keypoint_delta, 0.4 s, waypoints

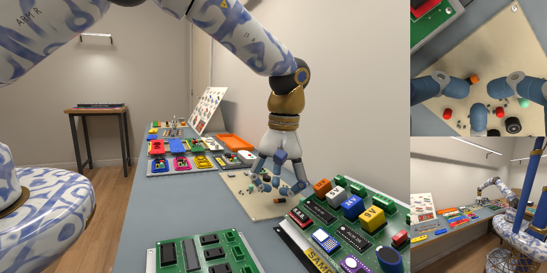R 167 230 384, 1 100 0, -61 0 79, 21, tips 0 -19 133, 15 9 133, -16 9 133. Base. Camera 265, 0 26 97, 100 -2 0

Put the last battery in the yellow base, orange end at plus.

R505526498498500503502500495t500502500i499500500m501500500 B500500500
